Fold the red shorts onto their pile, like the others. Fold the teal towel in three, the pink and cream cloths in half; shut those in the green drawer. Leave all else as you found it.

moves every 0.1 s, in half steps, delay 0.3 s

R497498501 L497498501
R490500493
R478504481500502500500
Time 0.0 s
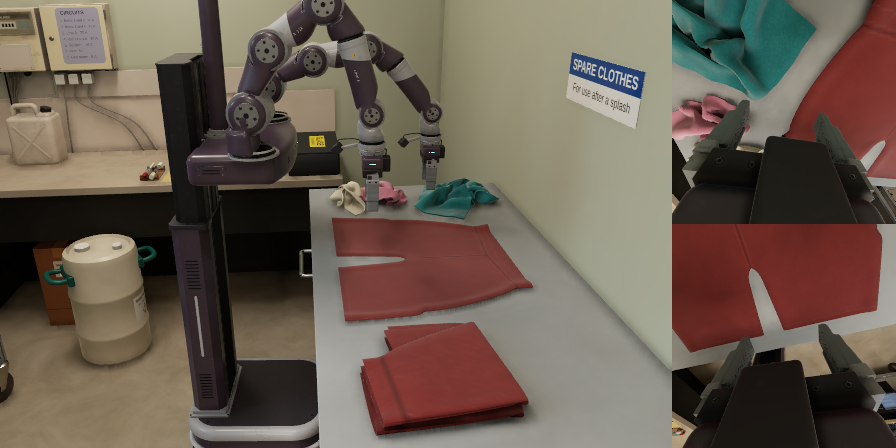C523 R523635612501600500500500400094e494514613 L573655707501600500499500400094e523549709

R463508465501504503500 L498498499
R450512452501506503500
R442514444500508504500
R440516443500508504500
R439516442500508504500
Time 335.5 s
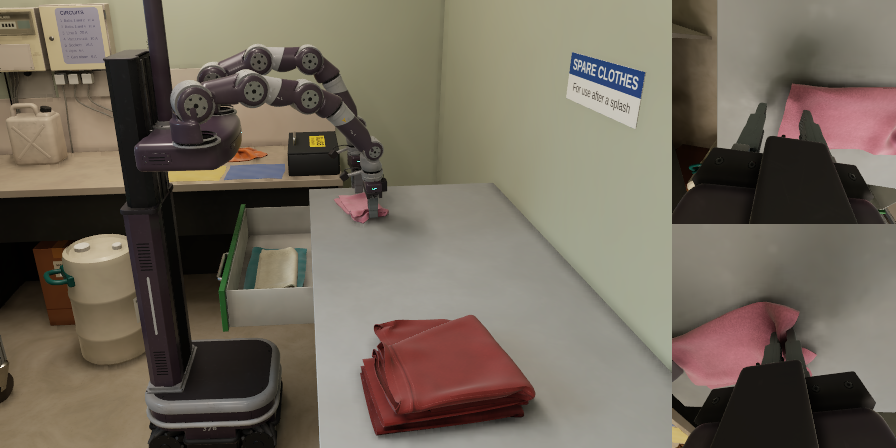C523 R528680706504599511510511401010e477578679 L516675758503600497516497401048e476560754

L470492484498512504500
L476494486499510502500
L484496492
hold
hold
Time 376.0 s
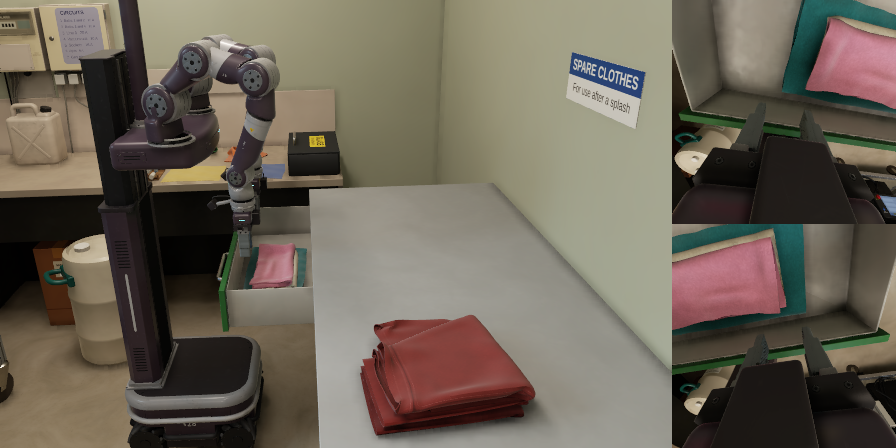C523 R427683645500600500505500400050e441558641 L424683719500600500505500400050e431557713

B466512501
B479507501
hold
hold
hold
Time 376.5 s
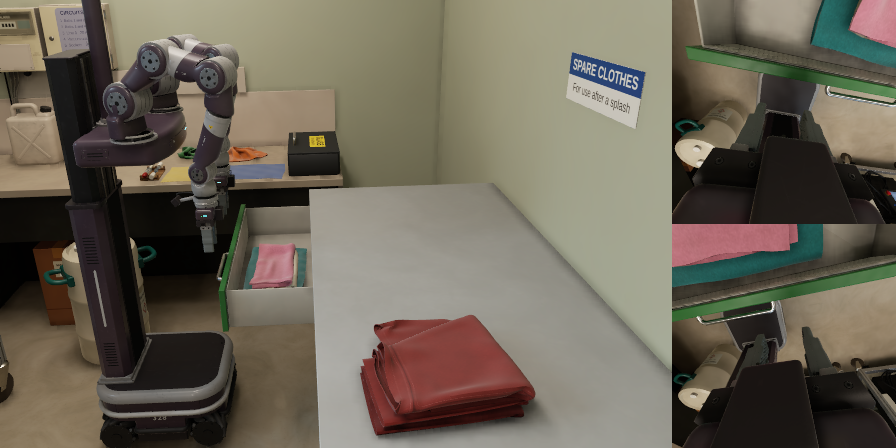C523 R404683652500600500505500400050e420558648 L400683726500600500506500400050e410557720

hold
hold
R494496504499494497484 L496496509
R497498505499486497500 L501494516
R502500510499476497500 L506492525
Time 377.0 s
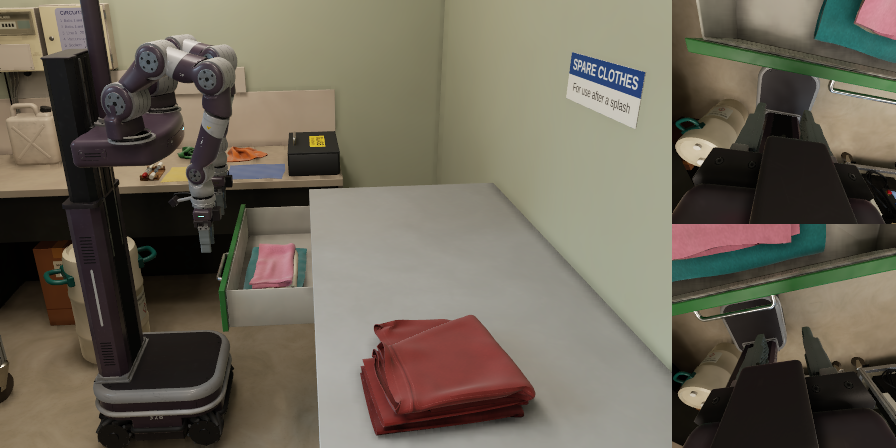C523 R404683652500600500505500400050e420558648 L400683726500600500506500400050e410557719

R501500512499470497500 L508490530
R499500513497468496500 L504490533
R497500512497468496500 L503490532
R498502514498466495500 L505490531
R498502514500466496500 L508490530
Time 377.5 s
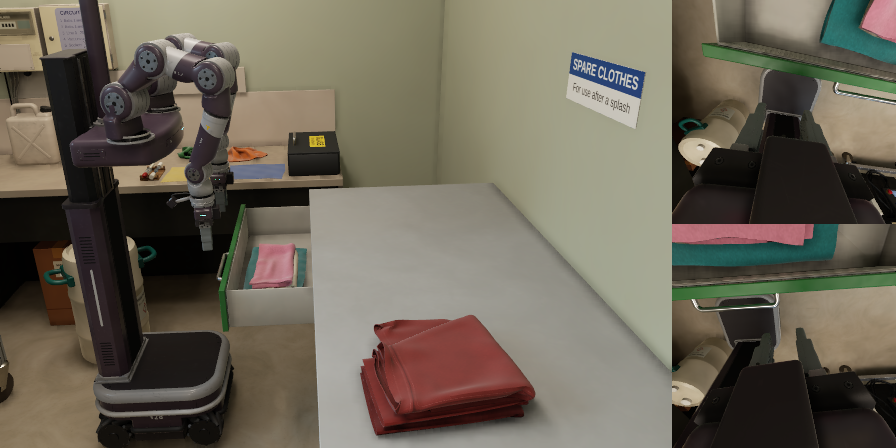C523 R404683654502600499524499403034e420559651 L401681731500600500506500400050e413555727

R499502513500468496500 L506490529498498499500
R499502513498468495500 L506490529
R498504514496468494500 L506490529
R499504517495470491500 L507490528
R499506517496470489500 L507490528
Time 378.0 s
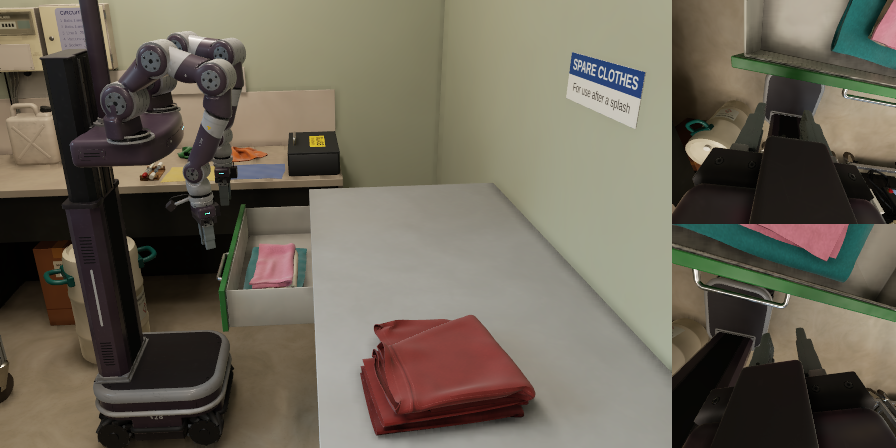C523 R404684657506600499553496415034e421561655 L403679740500600499506499400050e416553737

R497508516495470487500 L505490527
R499508515495470487500 L505490527
R499510517495470487500 L507490528
R496514518495470487500 L508490526
R496514518495470487500 L507490523
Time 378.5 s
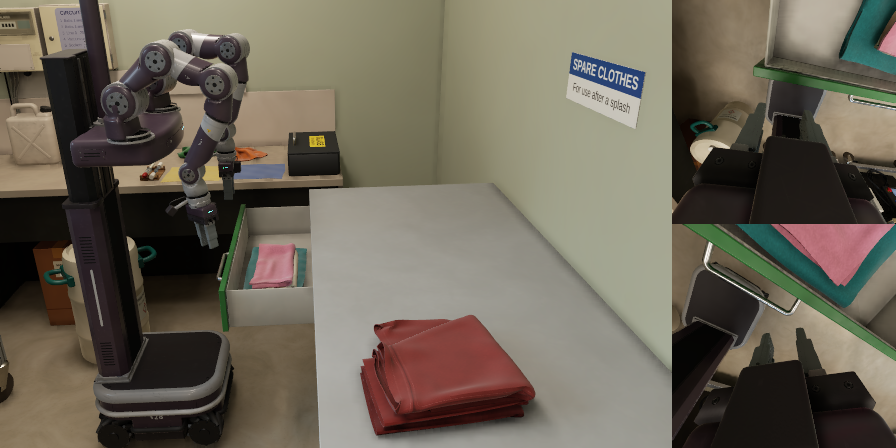C523 R404686662516599498574487434034e420566662 L405676747500600499506499400050e418550746

R496514518497470488500 L505492522
R497516516495470487500 L506492520
R497518516494472484500 L507494519
R499520515492474483500 L507494519
R500522513491476481500 L508494517
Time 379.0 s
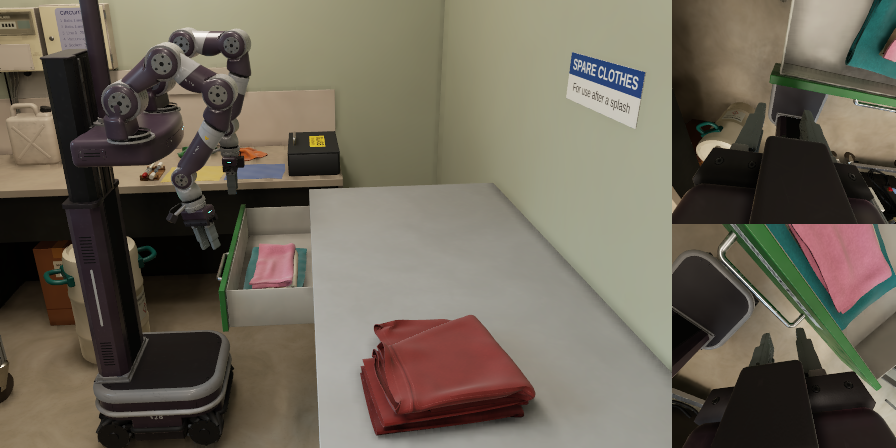C523 R403690666527596500587475458034e419575669 L407674754500600499506499400050e418548754

R499526515491478478500 L507494514
R499528515490480475500 L507494514
R499532513490478475500 L507494514
R499534513489478477500 L505496513
R499534513491480478500 L506496511
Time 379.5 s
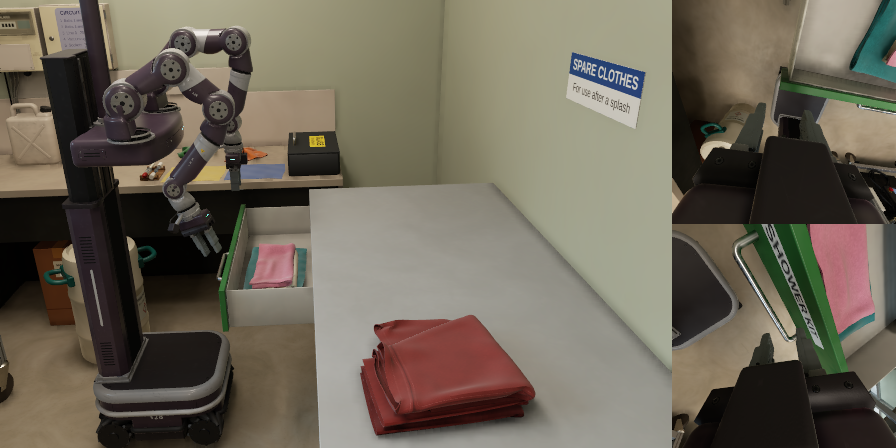C523 R404697671544590501588457482034e413589681 L410673758500600499506499400050e418546759

R499528511492484483500 L505496509
R499520506494488489500 L502498505
R498510504497494492500
hold
R498500499 L498498499
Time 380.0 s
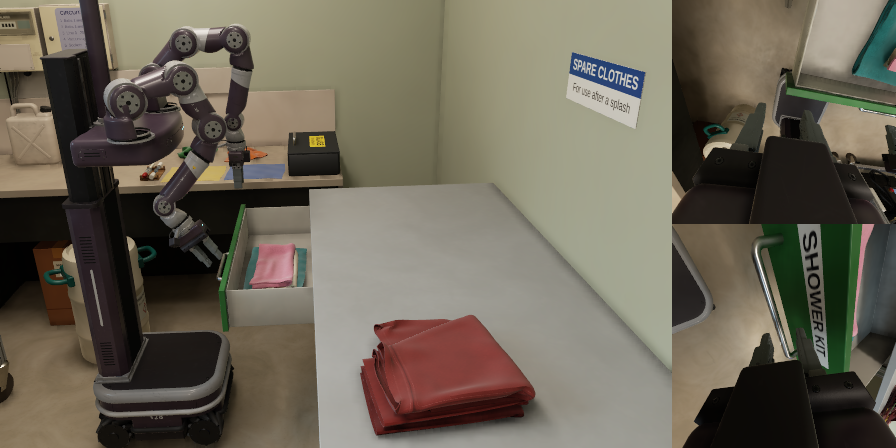C523 R404706674560580503580440501034e403603691 L412672762500600500507500400050e418545762

hold
hold
hold
hold
L497498496
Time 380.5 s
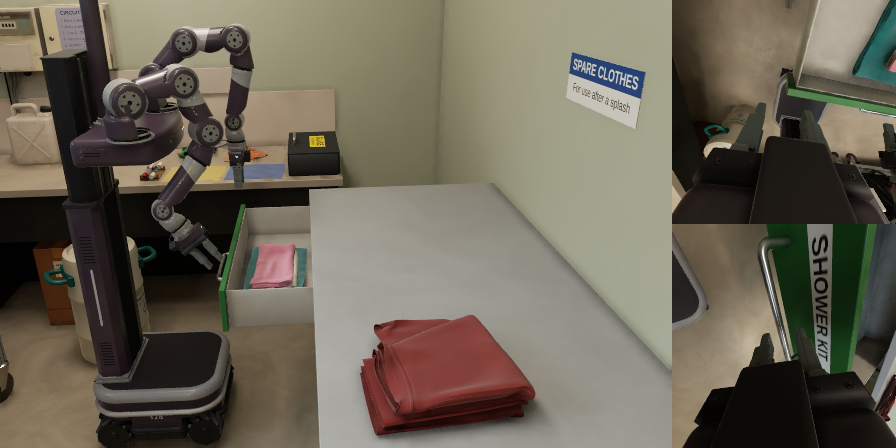C523 R404707674562579503579438503034e401605692 L412672762500600500507500400050e418545762

hold
hold
hold
R500506500
R502512501
R504520500
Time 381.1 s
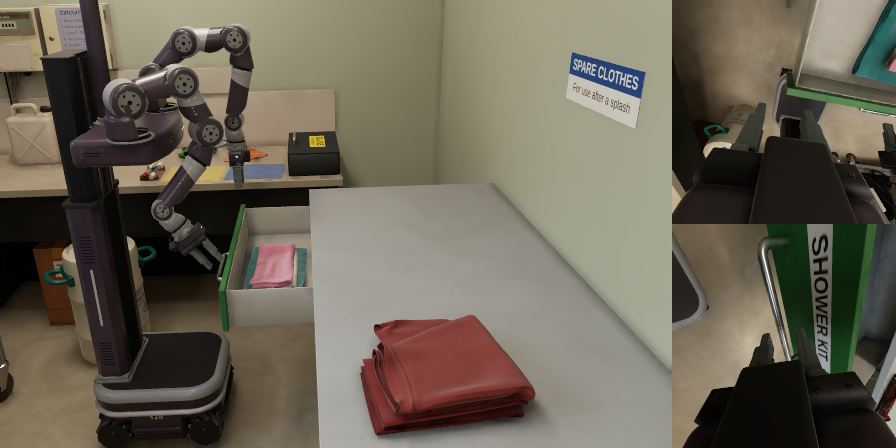C523 R404707674562579503579438503034e401605692 L412672762500600500507500400050e418545762

R511524501
R513524500
R515522501
R515518501
R511512501
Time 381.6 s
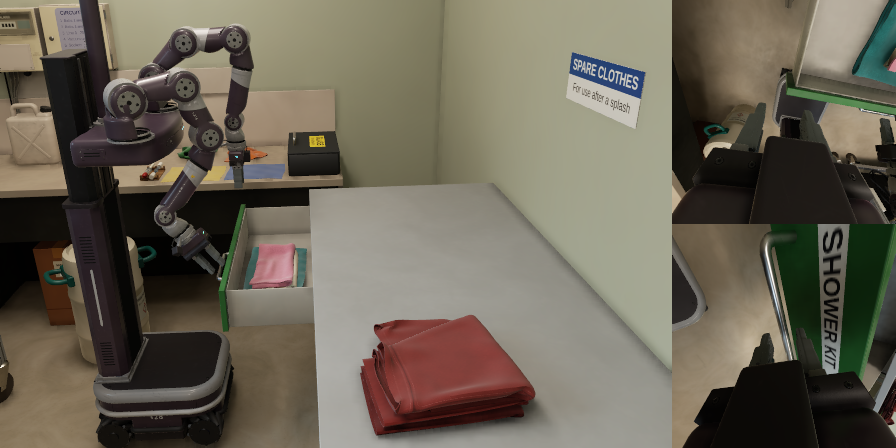C523 R406712674562579503579438503034e402608689 L412672762500600500507500400050e418545762

R506506501
hold
R498498499
hold
R498498499500500500466
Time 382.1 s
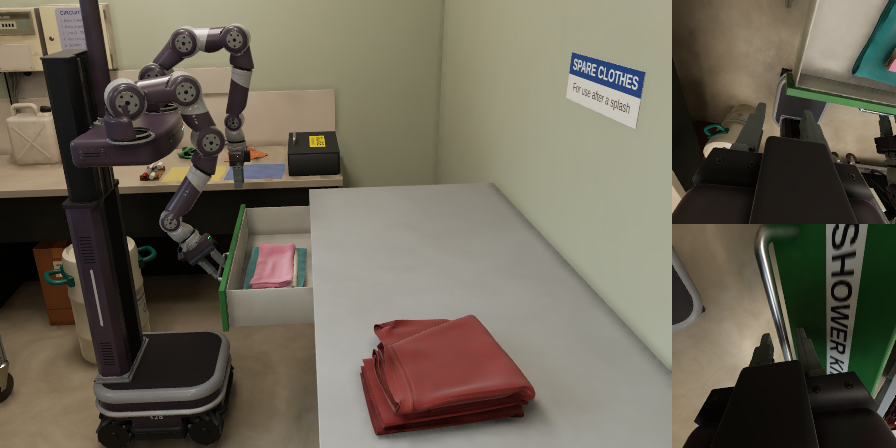C523 R409716675562579503579438503034e403610686 L412672762500600500507500400050e418545762

hold
hold
hold
hold
R498500499502502501500
hold
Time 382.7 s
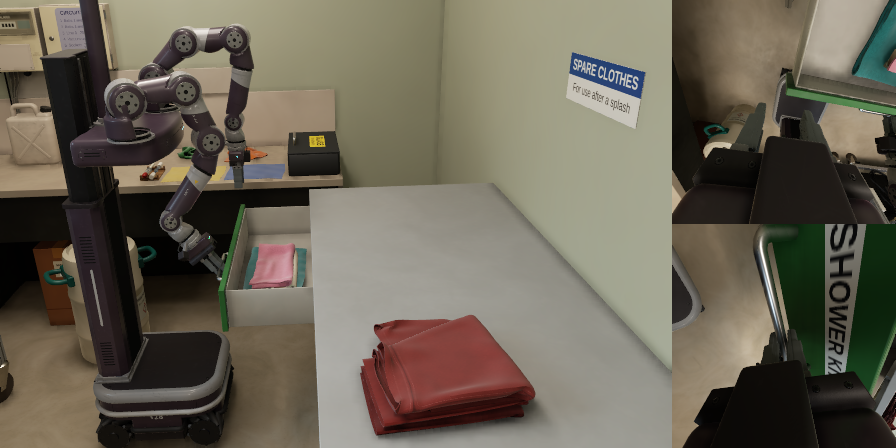C523 R409715675562579503578438505012e403610686 L412672762500600500507500400050e418545762

hold
R509500500
R522500501
R541500502
R554500503
R558500503
R559500501
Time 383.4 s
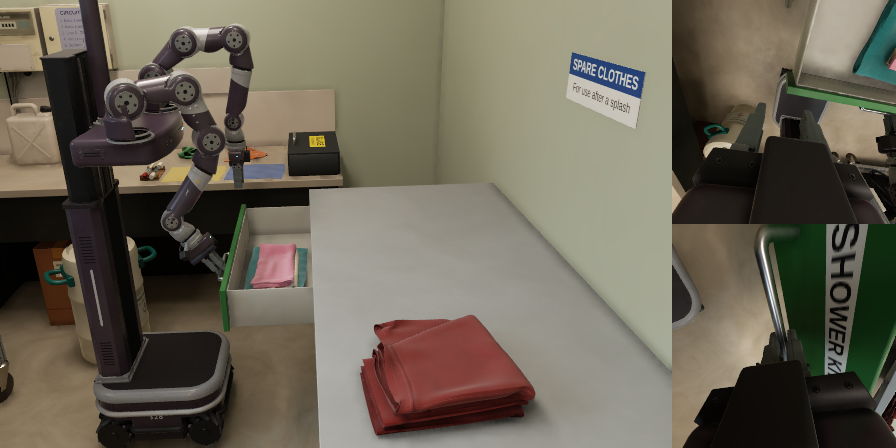C523 R412715675561579503579439505012e406608683 L411672762500600500507500400050e418545762

R559500501
R556500502
R559500501
R557500500
R557500500
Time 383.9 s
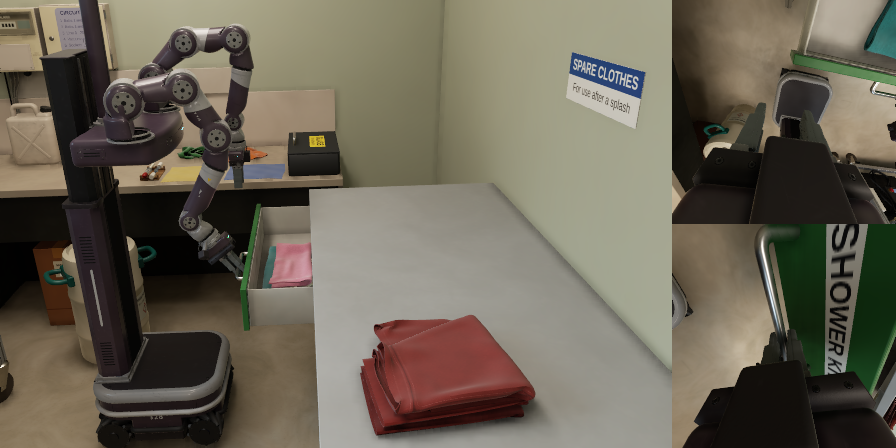C523 R428715676561579503579439505012e413604678 L412672762500600500507500400050e418545762

R555498501
R555498500
R553498500
R554498499
R554498499
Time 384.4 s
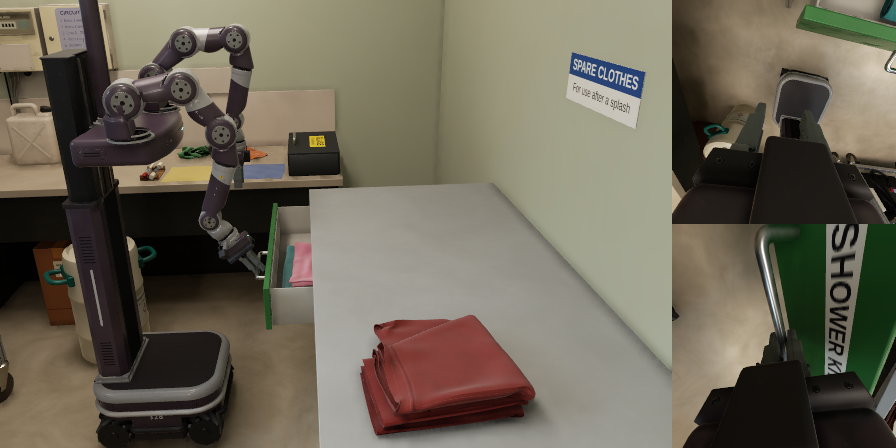C523 R442715677561579503579439505012e417601676 L412672762500600500507500400050e418545762

R554498499
R554498499
R554498499
R549498499
R539498496
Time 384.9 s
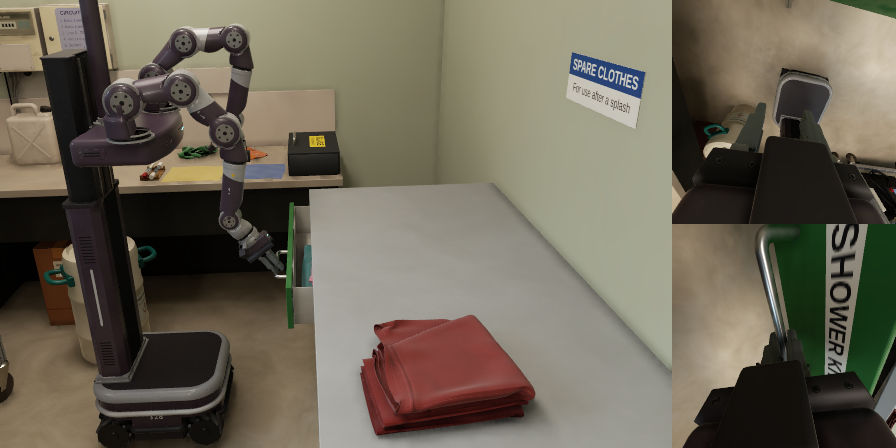C523 R457715677561579503579439505012e420600675 L412672762500600500507500400050e418545762

R528498498
R513498495
hold
R500498496
hold
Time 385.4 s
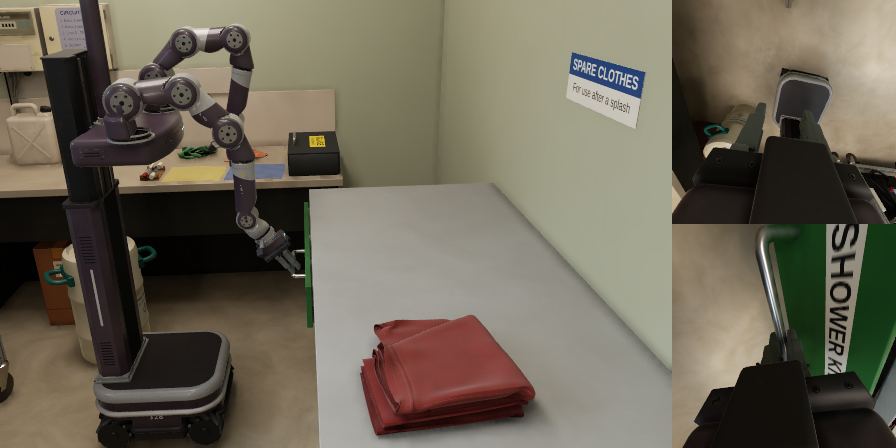C523 R468715678561579503579439505012e422601674 L412672762500600500507500400050e418545762

hold
R504498495
R510498498
R512498497
R512498499
R513498500
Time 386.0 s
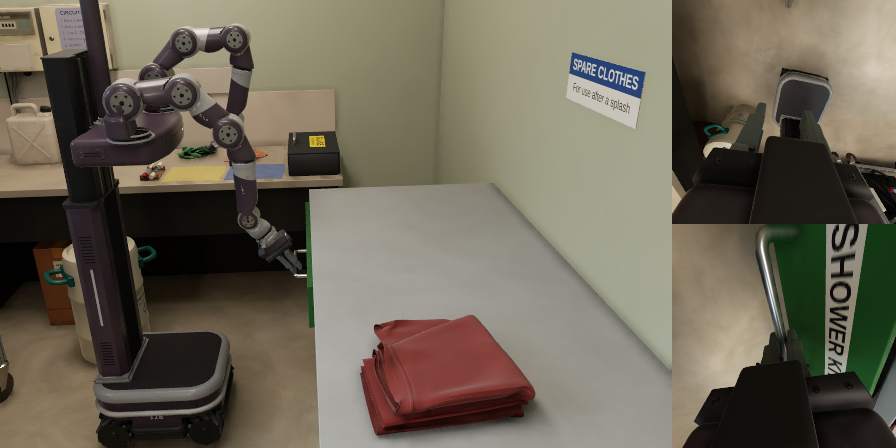C523 R468715678561579504579439505012e422601674 L412672762500600500507500400050e418545762

R513498500
R511496501
R510496502
R510496502
hold
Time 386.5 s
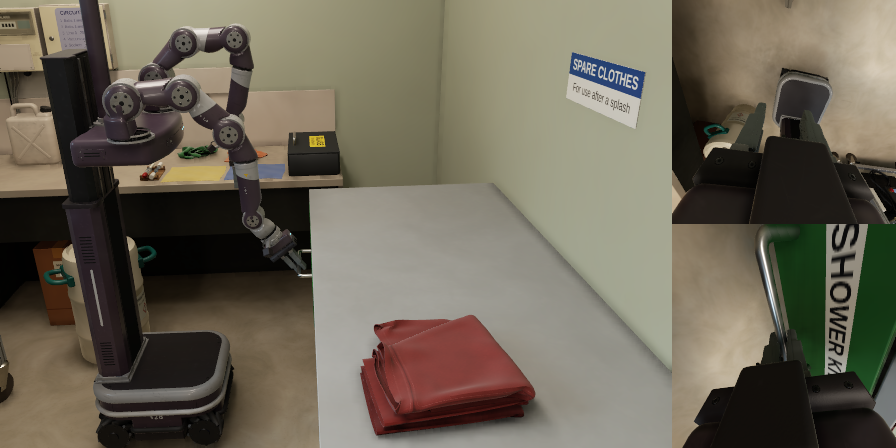C523 R472715678561579503579439505012e422601674 L412672762500600500507500400050e418545762

hold
hold
R504496502
R508496502
hold
hold
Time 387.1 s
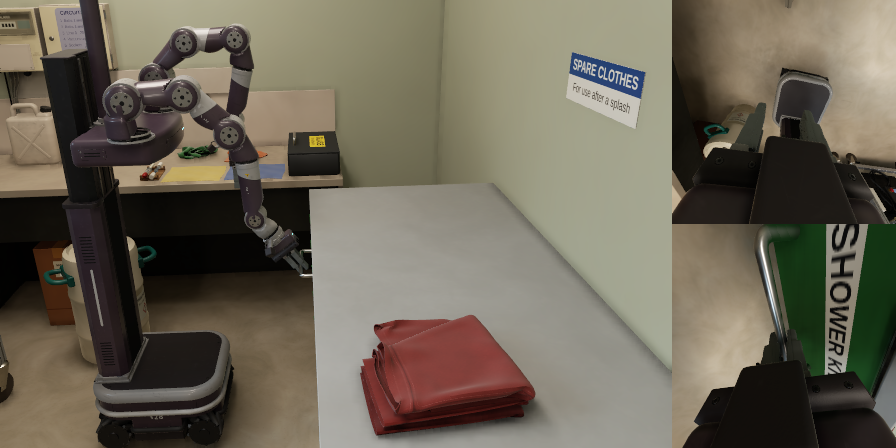C523 R473715678561579503579439505012e422602674 L412672761500600500507500400050e418545762

hold
R501496503502502496522
R496496503
hold
R494498499502502501500
hold
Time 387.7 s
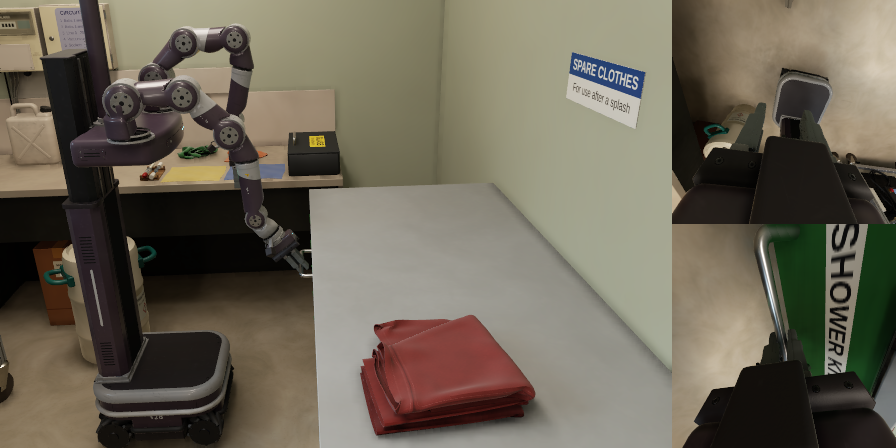C523 R473715679562579503578438505034e422602674 L412672762500600500507500400050e418545762

hold
hold
hold
R491486500
R478472501
R465458499
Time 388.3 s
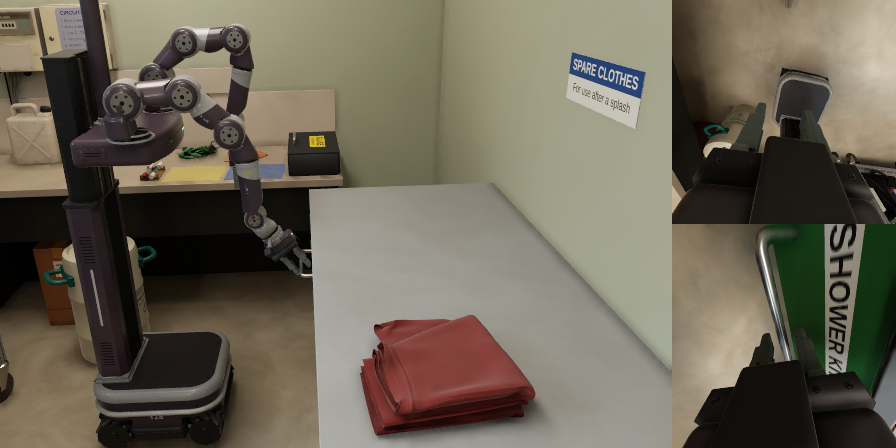C523 R473715679561579503579439503034e422601674 L412672762500600500507500400050e418545762

R457448497
R453444496498500504500
R451446492499500506500
R450448488500500509500
R450448485500500509500 L498498499
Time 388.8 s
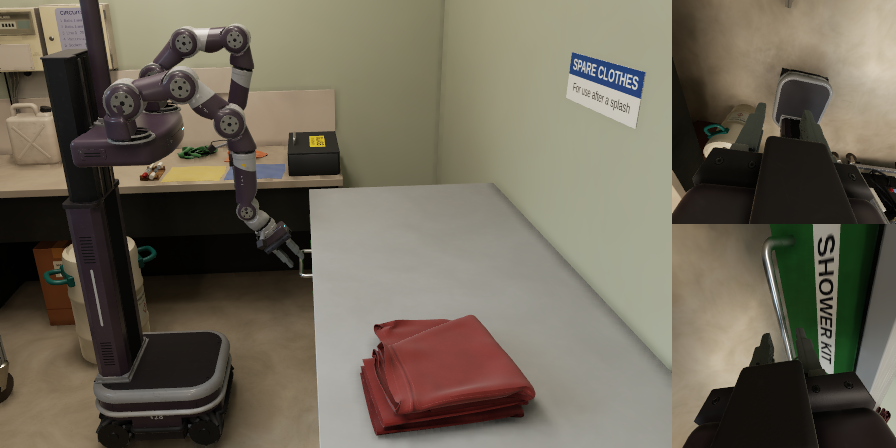C523 R465705678561579503579439504034e423589675 L412672762500600500507500400050e418545762

R450446485500500509500
R450446483500500509500
R453446482500500509500
R453446482500500509500
R453444482498500508500
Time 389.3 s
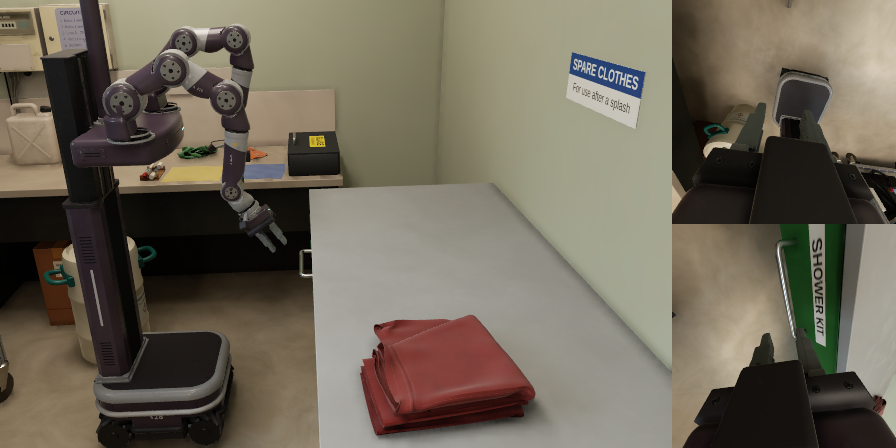C523 R452691675555583503583445504034e422572673 L412672761500600500507500400050e418545762

R454446481498500510500
R464456483498500508500
R475470488500500504500
R486484493501500503500
hold
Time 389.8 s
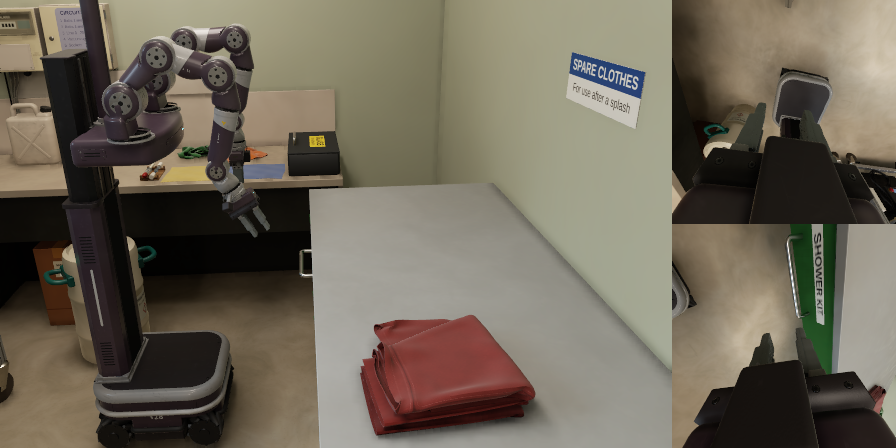C523 R440676670549587502587451504034e418556669 L412672761500600500507500400050e418545762

R498498499
hold
hold
hold
hold
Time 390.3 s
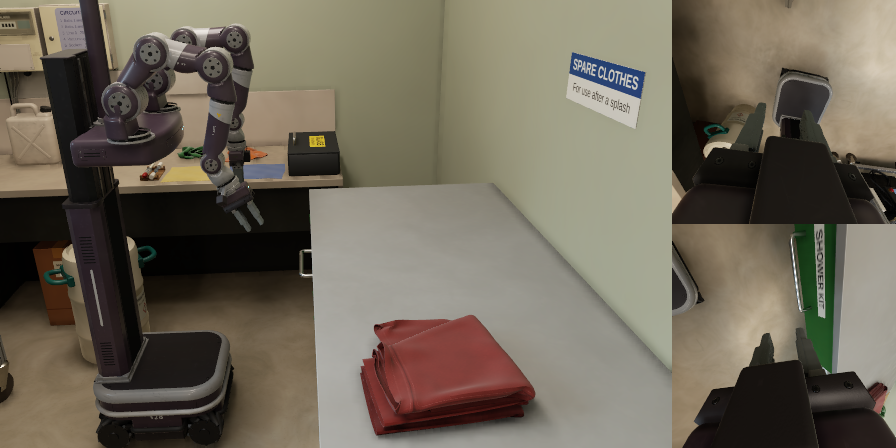C523 R438673669547588503588453504034e418554667 L412672761500600500507500400050e418545762

hold
hold
hold
hold
hold
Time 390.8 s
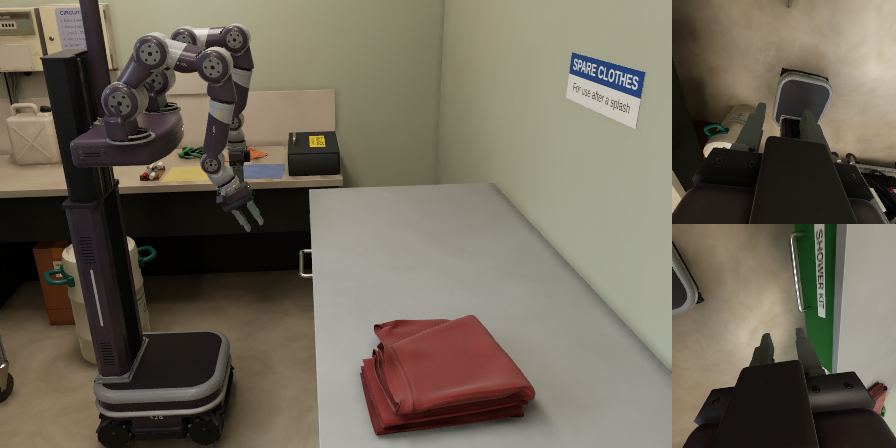C523 R438673669547588503588453504034e418554667 L412672761500600500507500400050e418545762

done
